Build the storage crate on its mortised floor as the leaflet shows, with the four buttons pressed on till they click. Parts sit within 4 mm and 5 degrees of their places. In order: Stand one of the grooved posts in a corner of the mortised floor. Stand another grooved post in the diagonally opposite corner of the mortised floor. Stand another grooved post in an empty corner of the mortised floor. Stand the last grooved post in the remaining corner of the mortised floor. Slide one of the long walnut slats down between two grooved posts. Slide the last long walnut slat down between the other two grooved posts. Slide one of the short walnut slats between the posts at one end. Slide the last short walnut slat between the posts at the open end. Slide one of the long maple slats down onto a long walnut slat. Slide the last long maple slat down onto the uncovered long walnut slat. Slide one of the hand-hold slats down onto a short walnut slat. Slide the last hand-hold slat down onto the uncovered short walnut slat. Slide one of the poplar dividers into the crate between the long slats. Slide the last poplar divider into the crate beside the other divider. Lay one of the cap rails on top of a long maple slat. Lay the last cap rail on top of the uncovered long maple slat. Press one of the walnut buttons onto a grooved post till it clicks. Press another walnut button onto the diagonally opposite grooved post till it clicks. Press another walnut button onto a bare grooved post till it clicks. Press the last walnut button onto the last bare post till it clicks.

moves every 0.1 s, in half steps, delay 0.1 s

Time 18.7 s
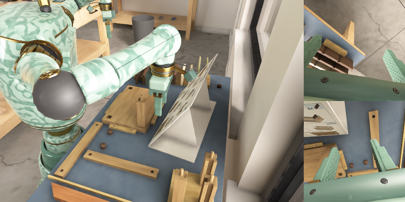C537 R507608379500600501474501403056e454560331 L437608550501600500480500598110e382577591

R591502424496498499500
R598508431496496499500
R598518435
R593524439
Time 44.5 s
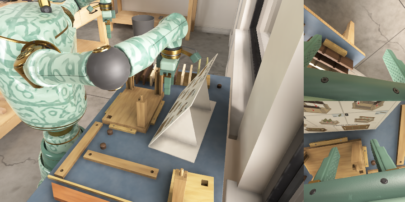C537 R512609411500600501474501403056e474556352 L437608550501600500480500598110e383578591

R495482384497498501500
R497484385497496501500
R499488385
R502496384
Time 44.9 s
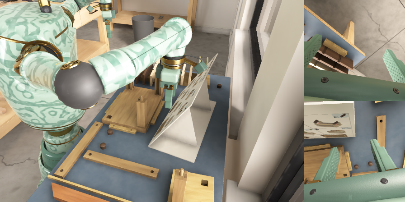C537 R511606388500600501477501403056e462558338 L437608550501600500480500598110e383578591

R505504383
R509512384
R512518388
R514526387
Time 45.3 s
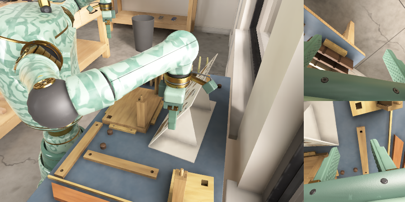C537 R514608362500600501477501403056e451564328 L437608550501600500480500598110e383578591

R516532393
R514536406
R512538424
R507534449
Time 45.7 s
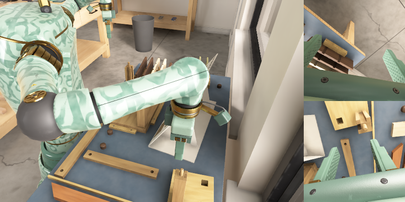C537 R516614344500600501477501403056e448567326 L437608550501600500480500598110e383578591

R503528473
R502516489
R501506496
hold
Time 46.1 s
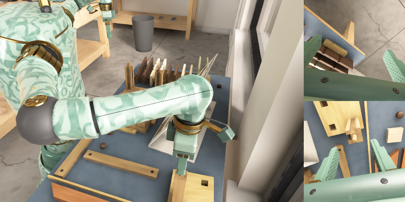C537 R517618339500600500477500403056e447569325 L437608550501600500480500598110e383578591

hold
R500512500
R500526500501498498500
R500548500
R501564498e498512499
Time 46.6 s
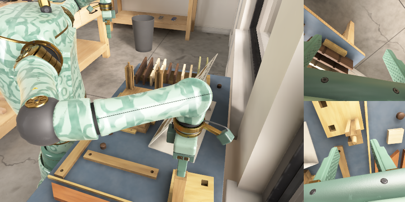C537 R517621339500600500477500403056e447570325 L437608550501600500480500598110e383578591

R500570500e503510499
R500562500e503510499
R498548499e503508499
R498536499
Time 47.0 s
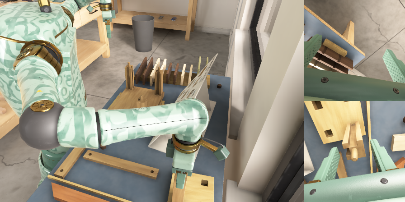C537 R518636339500600501478501403056e448573325 L437608550501600500480500598110e383578591

R500524500
R500518500
R500510500
hold
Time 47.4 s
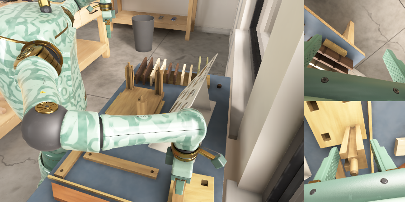C537 R518641339500600501478501403056e448573325 L437608550501600500480500598110e383578591

hold
hold
hold
R500498500500500500460
R498498499500500500460
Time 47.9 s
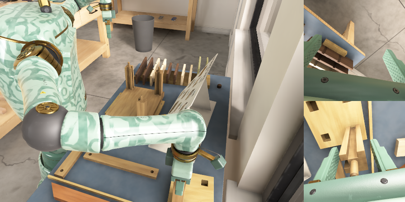C537 R518641339500600501477501403054e448573325 L437608550501600500480500598110e383578591

R497500501498500499460
R499500502500500500490
R500498500500500500490
R500490500500498500490
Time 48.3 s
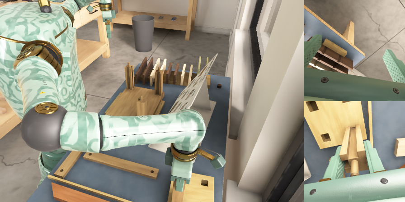C537 R518641339500600500477501403034e448573325 L437608550501600500480500598110e383578591

R500478500
R499462502500500500500
R497454501
R500452500
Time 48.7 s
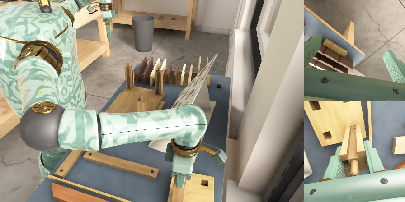C537 R518636339501600500478500402034e447573325 L437608550501600500480500598110e383578591

R500456500
R499464502
R499476502
hold
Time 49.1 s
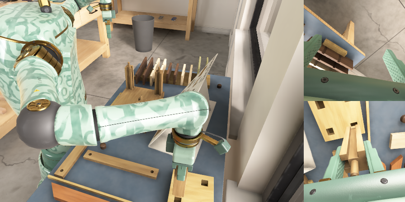C537 R518628339501600500478500402034e447571325 L437608550501600500480500598110e383578591

R500496500
hold
hold
B499501497
B497505486
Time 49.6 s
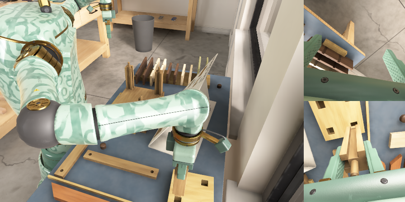C537 R517627339501600500478500403034e446571325 L437608550501600500480500598110e383578591

B494510471
B490515457
B487520444
B486523434
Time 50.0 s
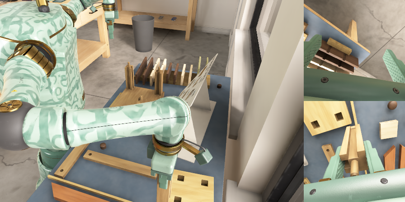C537 R499627329500600500467500406034e427571323 L444608548501600500492500600110e394578595

B485526427
B484527425
B484527424
B485525428
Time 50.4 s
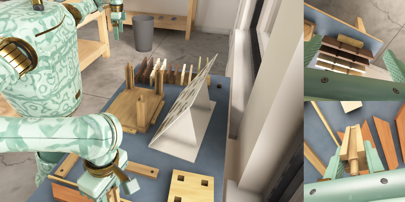C537 R468627318501600500450500413034e400571324 L453608543501600500510500599110e411578598

B486523436
B488519448
B491514460
B495508475
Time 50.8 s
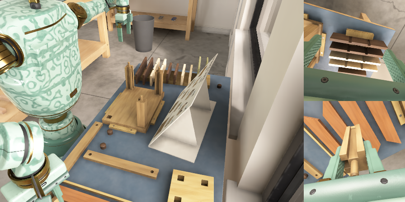C537 R437627313501600500436500423034e369571332 L461608537501600500527500596110e431578599

hold
hold
hold
hold
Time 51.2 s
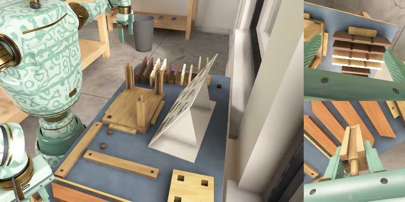C537 R432627312501600500434500425034e362571334 L463608536501600500530500595110e435578598

hold
hold
R502494516
R505490537
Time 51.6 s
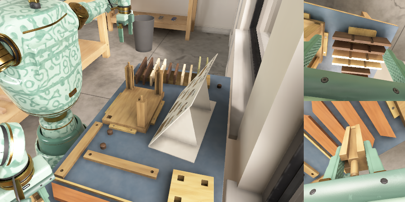C537 R432627313501600500434500425034e363571334 L463608536501600500530500595110e435578598

R510484569
R513480593
R516482606
R516486614
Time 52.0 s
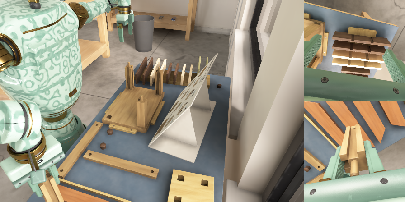C537 R434624328501600499434500425034e362571334 L463608536501600500530500595110e435578598

R517494616
R517498616503498499500e534482503
R517500616503490499500
R517500619502484501500
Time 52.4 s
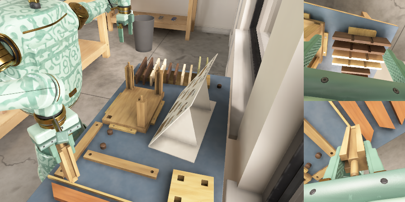C537 R438623354501600499436500423034e368567334 L463608536501600500530500595110e435578598

R515502618502478501500
R518500618503474499500
R517500616503472499500e574474518
R515502618502472501500
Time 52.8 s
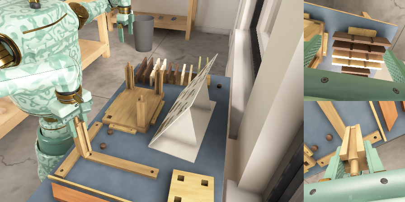C537 R441623378500600499450500414034e382563337 L463608536501600500530500595110e435578598

R517502619502472501500
R517504619503474499500
R517506619503478499500
R515506618503486499500
